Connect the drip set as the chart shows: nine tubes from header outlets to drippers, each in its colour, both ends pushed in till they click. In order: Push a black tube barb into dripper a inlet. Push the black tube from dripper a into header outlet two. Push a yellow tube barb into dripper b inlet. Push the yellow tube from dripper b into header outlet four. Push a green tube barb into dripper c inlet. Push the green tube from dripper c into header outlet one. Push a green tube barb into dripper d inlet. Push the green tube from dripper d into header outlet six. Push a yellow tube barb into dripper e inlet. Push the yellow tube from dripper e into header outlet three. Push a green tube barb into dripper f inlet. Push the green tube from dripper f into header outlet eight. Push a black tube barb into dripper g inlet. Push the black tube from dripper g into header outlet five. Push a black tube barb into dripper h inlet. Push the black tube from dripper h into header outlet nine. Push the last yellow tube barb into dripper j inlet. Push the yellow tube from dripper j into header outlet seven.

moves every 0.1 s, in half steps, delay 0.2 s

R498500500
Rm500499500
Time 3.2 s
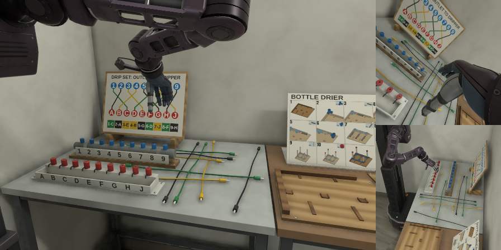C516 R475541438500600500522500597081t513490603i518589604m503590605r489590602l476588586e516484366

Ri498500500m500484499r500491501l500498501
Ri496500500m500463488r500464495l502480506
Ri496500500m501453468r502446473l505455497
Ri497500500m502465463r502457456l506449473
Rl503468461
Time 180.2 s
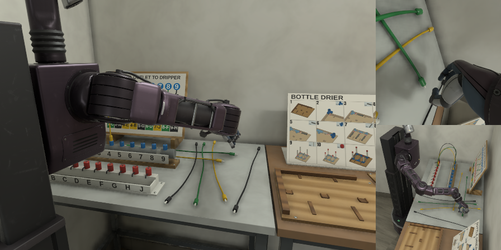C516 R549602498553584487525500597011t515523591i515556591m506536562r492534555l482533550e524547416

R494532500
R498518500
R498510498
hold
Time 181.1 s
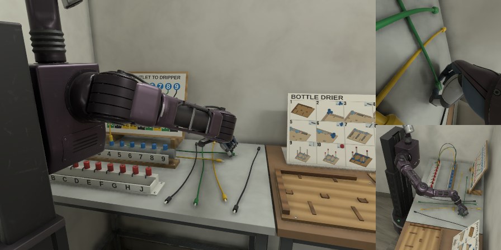C516 R548609498553584487523500597010t515523591i514555591m506536562r492534555l482533550e521552417

Ri501495500
Rt500501500i501495500
Rt500497500i500499500
Rt500503497i500496497m500500499r500500499l500500499
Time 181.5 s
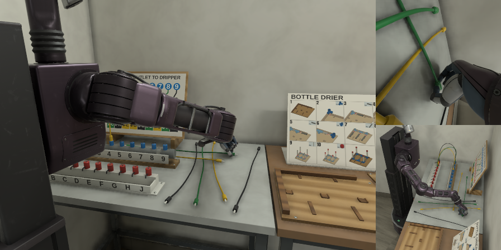C516 R548609499553584487523500597004t514527591i516549592m506536562r492534555l482533550e521552417

Rt501509495i501492495m500500497r500500497l501500498
Rt501513493i502490493
Rt501511495i502490494m500500497l501500498
Rt502512495i503488494m500500497r500500498l500500498
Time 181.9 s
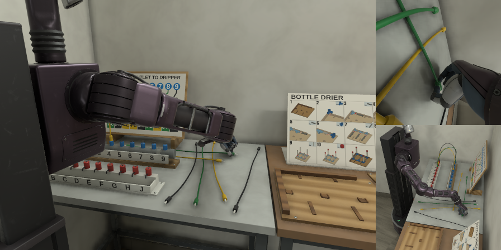C516 R548609499553584487523500597002t514528589i515549591m506536560r492534553l483533548e521552417

Rt502512495r500500498
Rt501508497i501492496m500500497r500500498l500500498
Rt501506498i502494497r500500498
Rm500500497r500500498l500501498
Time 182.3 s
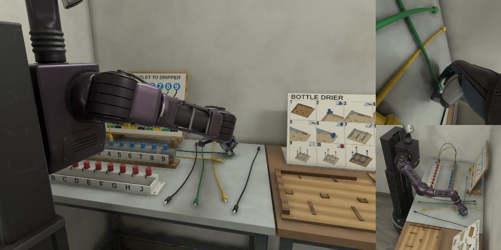C516 R548609499553584487523500597002t515528590i515548591m506536557r492534551l482533546e521552417

R504490496r500500498
R512476493t501507497i501493496m500501498r500501498l500501498
R531464484500502500500t501508497i500492496
R554460473502504502500t501509497
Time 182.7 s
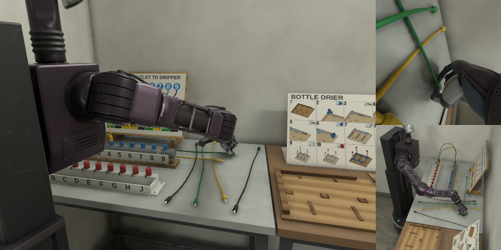C516 R550606498553584487523500597002t515528590i517548592m506537553r492534548l482534544e522551416

R574456463504506504500i500491496m500501499r500501499l500501499
R580452457504508504500t501509496i501491495e532466462
R573440453504508504500
R559424452504508504500i502490494r499501499
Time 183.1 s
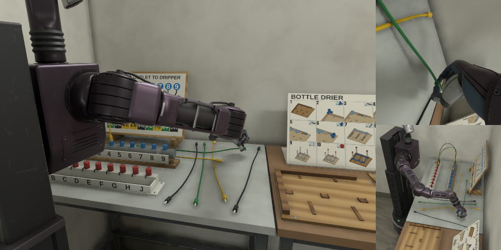C516 R563598491550585487527499596003t515528590i515548592m506538553r492535547l482535543e528546409

R543410451504506506500t501510495
R531398452506506506500
R523394452506506506500t501511495i502489493
R521394453506506506500t502512494i503487492
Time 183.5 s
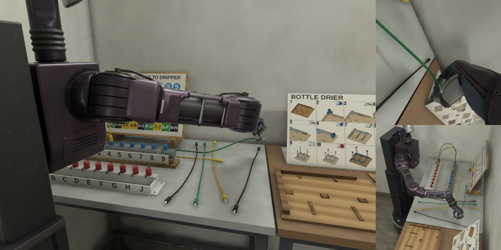C516 R574581481547588488532496595003t515528590i515548592m506538552r491536547l482535543e535537398

R521392453504508508500t502513494
R521394453504508508500
R521394451506506508500e512454461
R521398445506506508500
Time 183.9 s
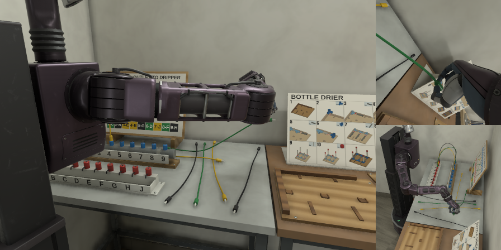C516 R579557470541591490537493593002t515528590i515548592m506538552r491536547l482535543e538528389

R518402435506508508500
R514406427506510508500
R509410423508510507500
R509412419509508509500e498464442
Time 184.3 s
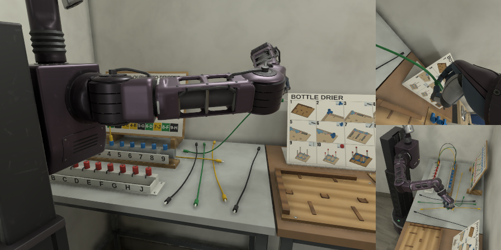C516 R583539459537593492542491590002t515528590i515548592m506538552r491536547l482535543e540521380

R507414419509508509500e494454440
R507414417507510510500e491454444
R507416419507510510500e489462453
R509416421506508508500e487458459
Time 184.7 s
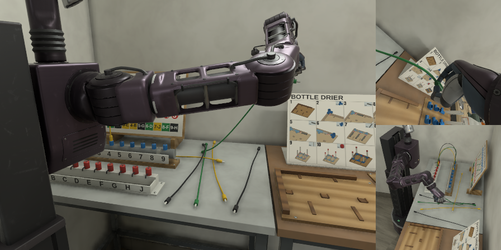C516 R584521442530595496548488587002t515528590i515548592m506538552r491536547l482535543e539512368

R508432435506506506500e488460467
R502464466504504504500e491478479
hold
hold
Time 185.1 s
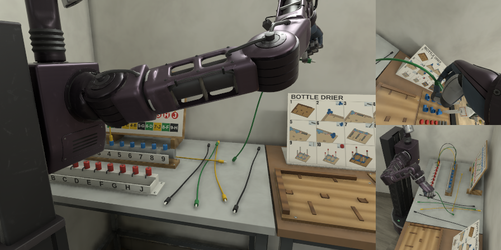C516 R586508429526597500553486584002t515528590i515548592m506538552r491536547l482535543e537505361

hold
hold
hold
R496498500
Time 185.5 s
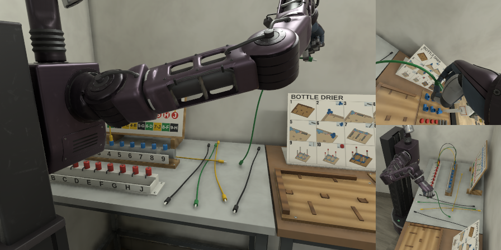C516 R586508430526597499553487584002t515528590i515548592m506538552r491536547l482535543e537505361

hold
hold
hold
hold
